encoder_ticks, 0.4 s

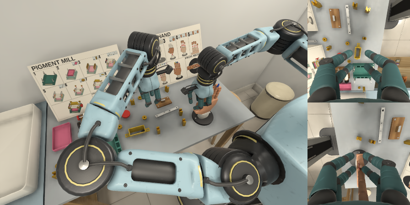R joints 100 3 -90 98 -81 89 -83, 350 84 166, 3 0 -100, 100 -3 3, 17, tips 18 -17 131, 19 17 131, -19 15 131, -19 -14 131. L joints 118 68 -99 115 -73 101 -134, 405 278 237, 0 -1 -100, -100 4 0, 25, tips 18 21 131, 19 -21 131, -19 -21 131, -19 21 131. Torso joints 667. Base. Camera 60 401 676, 57 -23 -79, -41 -91 -3
3191,2084,1027,3168,1123,3064,1103,17,18,-17,131,19,17,131,-19,15,131,-19,-14,131,3391,2827,926,3361,1222,3197,522,25,18,21,131,19,-21,131,-19,-21,131,-19,21,131,667,0,0,2048

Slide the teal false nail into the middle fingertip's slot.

3204,2084,1042,3150,1137,3081,1088,16,18,-17,131,19,16,131,-19,15,131,-19,-15,131,3391,2828,926,3361,1222,3197,522,25,19,21,131,19,-21,131,-19,-21,132,-19,21,131,667,0,0,2048
